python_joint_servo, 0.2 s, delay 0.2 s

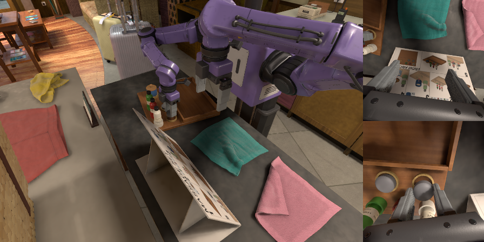R joints 78 43 90 128 -67 -108 113, 356 -91 66, 0 0 -100, -12 99 0, 39. L joints 153 55 60 124 93 114 -157, 350 190 323, 0 0 -100, 0 100 0, 94. Torso joints 739. Base. Camera 652 572 673, -34 -65 -68, -87 49 -2
right.servo_j([1.364, 0.749, 1.571, 2.231, -1.174, -1.887, 1.966])
right.gripper.move(0.039)
left.servo_j([2.671, 0.964, 1.052, 2.166, 1.625, 1.991, -2.739])
left.gripper.move(0.094)
torso.move(0.739)
base.move(0.000, 0.000, 0.000)

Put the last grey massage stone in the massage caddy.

right.servo_j([1.321, 0.744, 1.540, 2.213, -1.256, -1.843, 1.940])
right.gripper.move(0.037)
